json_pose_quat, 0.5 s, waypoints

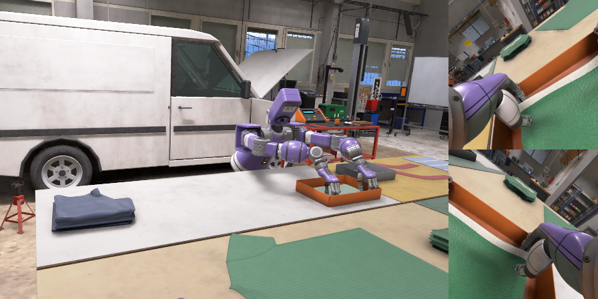R 739 -143 34, 10 -1 -99, 99 -9 10, 30, tips 15 25 124, 21 69 125, 4 69 126, -12 70 121. L 759 91 34, 10 -1 -99, -99 9 -10, 30, tips 15 -24 124, 21 -69 125, 4 -69 125, -13 -70 122. Base. Camera 1874 -1512 615, -82 53 -22, 53 85 5
{"right": {"position": [0.739, -0.143, 0.034], "rotation": [0.037, 0.736, 0.675, 0.034], "gripper": 0.030, "thumb": [0.015, 0.025, 0.124], "index": [0.021, 0.069, 0.125], "middle": [0.004, 0.069, 0.126], "ring": [-0.012, 0.070, 0.121]}, "left": {"position": [0.759, 0.091, 0.034], "rotation": [0.034, -0.675, 0.736, -0.037], "gripper": 0.030, "thumb": [0.015, -0.024, 0.124], "index": [0.021, -0.069, 0.125], "middle": [0.004, -0.069, 0.125], "ring": [-0.013, -0.070, 0.122]}, "base": [0.000, 0.000, 0.000]}

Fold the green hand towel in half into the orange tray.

{"right": {"position": [0.742, -0.144, 0.052], "ring": [-0.013, 0.069, 0.122]}, "left": {"position": [0.763, 0.091, 0.052], "rotation": [0.033, -0.676, 0.736, -0.037], "gripper": 0.029, "thumb": [0.015, -0.025, 0.124]}, "base": [0.000, 0.000, -0.001]}
